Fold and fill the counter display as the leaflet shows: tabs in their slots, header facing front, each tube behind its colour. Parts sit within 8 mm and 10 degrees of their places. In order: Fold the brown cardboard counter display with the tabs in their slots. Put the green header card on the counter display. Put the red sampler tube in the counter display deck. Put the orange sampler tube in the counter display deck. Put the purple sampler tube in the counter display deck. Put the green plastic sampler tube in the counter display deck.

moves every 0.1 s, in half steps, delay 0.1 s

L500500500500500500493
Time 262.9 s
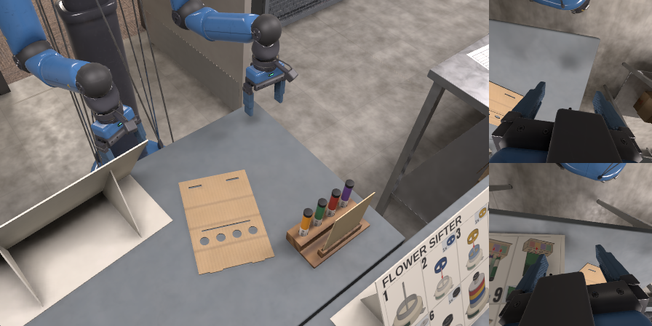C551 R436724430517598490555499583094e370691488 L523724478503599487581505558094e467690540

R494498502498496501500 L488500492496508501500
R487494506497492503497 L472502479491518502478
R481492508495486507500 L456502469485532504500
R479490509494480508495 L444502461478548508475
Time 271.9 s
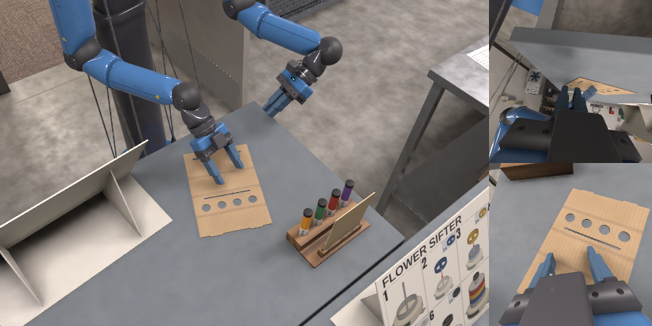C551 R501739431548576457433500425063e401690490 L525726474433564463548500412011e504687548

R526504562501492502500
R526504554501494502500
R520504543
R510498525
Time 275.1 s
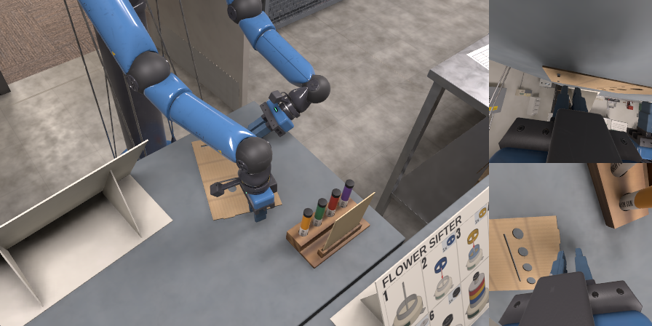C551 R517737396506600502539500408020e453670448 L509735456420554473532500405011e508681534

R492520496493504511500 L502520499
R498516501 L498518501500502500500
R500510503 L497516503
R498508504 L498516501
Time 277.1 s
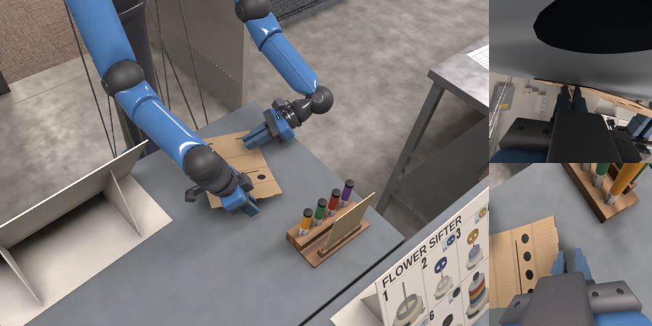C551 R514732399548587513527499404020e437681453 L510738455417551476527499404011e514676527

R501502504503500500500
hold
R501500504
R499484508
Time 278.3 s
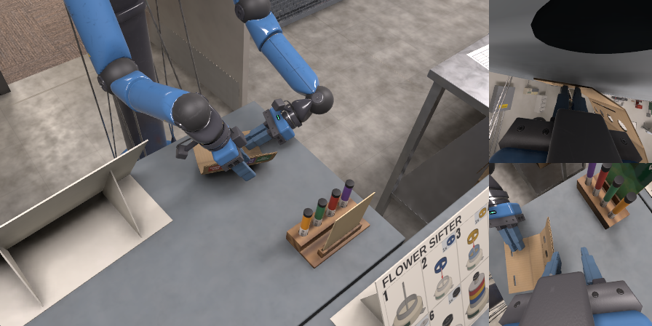C551 R510707414550586506527491404054e430686465 L510738455417551477527499404011e514676526

R488454554489500496528
R490462550490500498500
R488470551493500498518
R488480551499500496500
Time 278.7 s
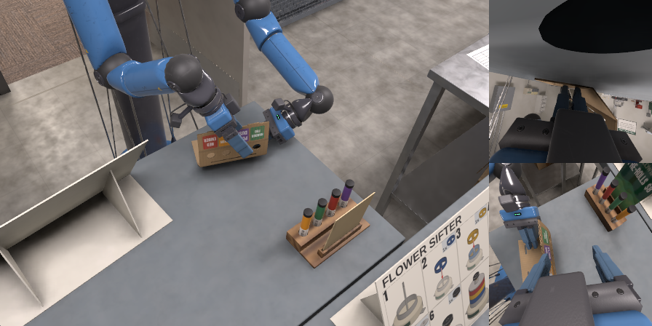C551 R507699425552586499526483405089e427688471 L510738455417551476527499404011e514676527

R488492551505498496500
R486504556509498495500
R486514558512498495500
R487528550515498496500
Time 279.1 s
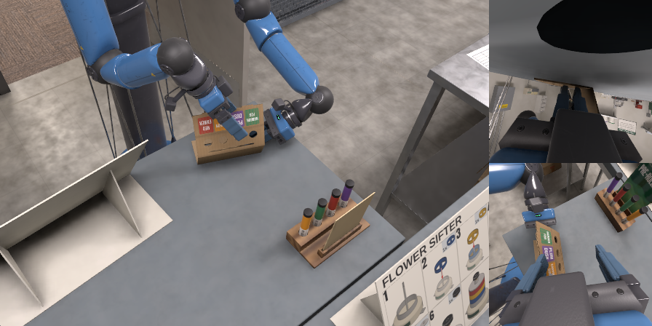C551 R503698437555584502526486405094e420690478 L510738455417551476527499404011e514676527

R491540539516498494500 L497518503503500495500
R491548533517500496500 L497518503504500492500
R492552530519500497500 L496518501505500488500
R492554528523500499500 L496518501507498486500
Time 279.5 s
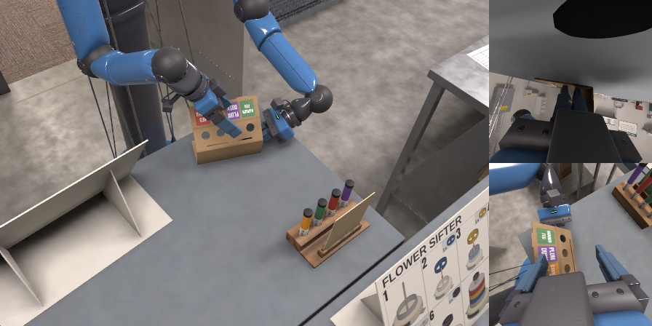C551 R501706446558581513527497404094e412691485 L510738455419554477527499404011e513677527

R493558526523500502500 L497518503507498486500
R494558524519500505500 L497518503506500485500
R495556519517500504500 L496518501504500486500
R496550514514500501500
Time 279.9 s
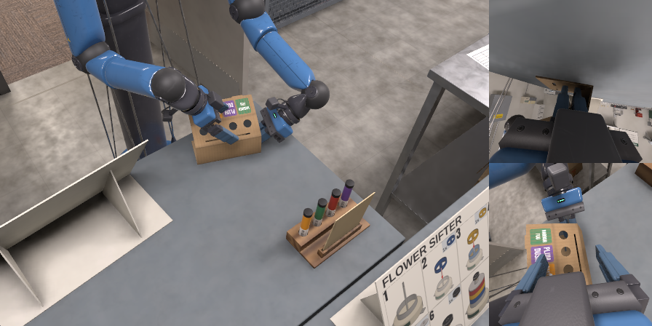C551 R499719453556578527526515405094e408691489 L510738455424561478527499404011e509679530

R498542510510500500500 L493518501503500495500
R498534507509500495500
R498528504507502489500
R497528503501502489500 L493518501502502493500
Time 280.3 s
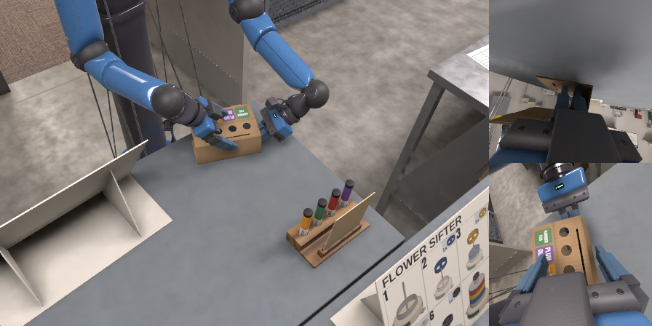C551 R498725455559574533527520406094e406691490 L510738455424561478528500404011e509679530

R496532501494502489497
R499536498488502492500
R499540496485500494495
R501534492482500494495
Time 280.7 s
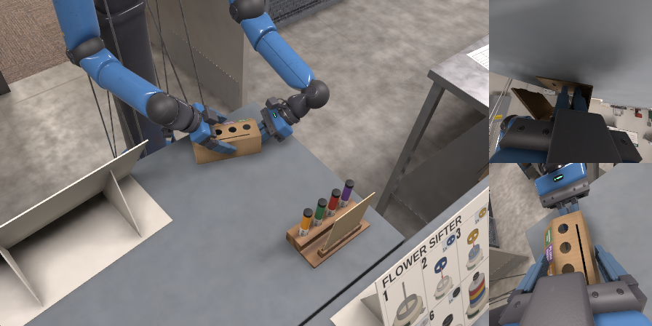C551 R498731456565570530527516405089e403690493 L510738455424561478527499404011e510679529

R502530490483500496500
R503520487486500496495 L493518501504500492500
R503510485487500497500
R504506486492502499495
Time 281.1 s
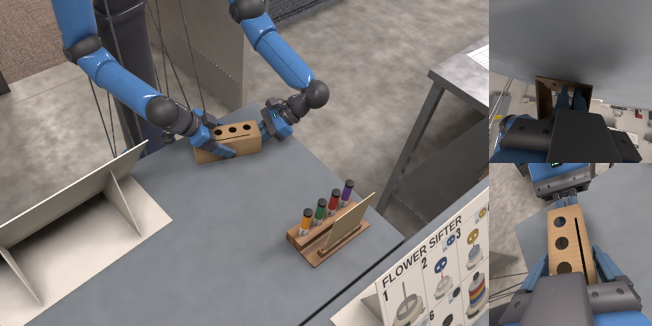C551 R498735455567570524527506404083e401690495 L510738455424561478527500404011e510679529

hold
R502502490497500500495
hold
R501502494497500500495
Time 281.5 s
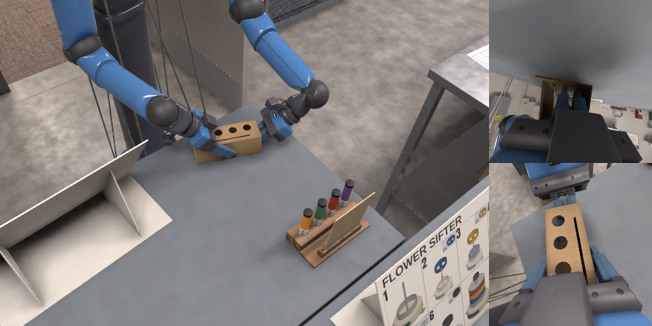C551 R498736454567571522527504404074e401690495 L510738455424562479527500404012e509679529

hold
R501500494497500500495
R501500494500500500500
R501500494504500502500
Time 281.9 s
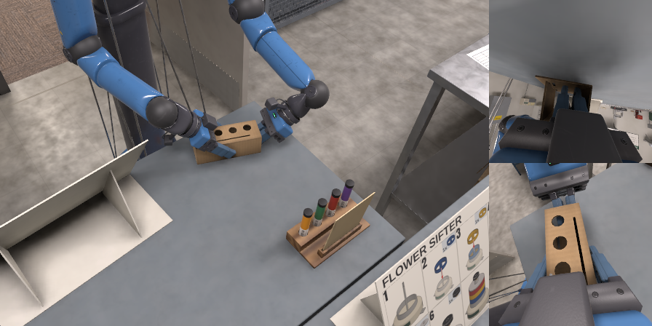C551 R498736454567571522527504404071e401690495 L510738455424562479527500404011e509679529

R501498494507500502500
R501498494507500502495
R502498496507500502500
R500500497504500502505
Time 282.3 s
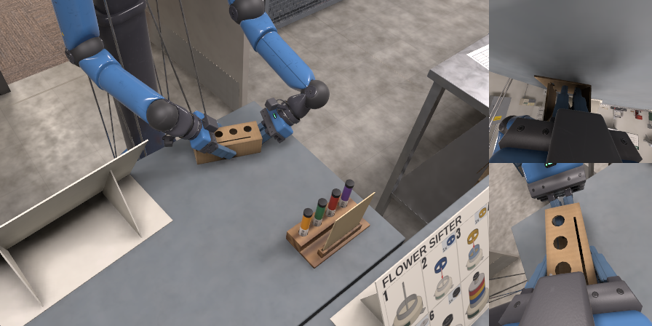C551 R499736453567570525527509404069e402690494 L510738455425562479527500404012e509679529

hold
R500500500
hold
R500500500500500500500 L494518505502500499500
R498502501497500500500 L494516505499500506500
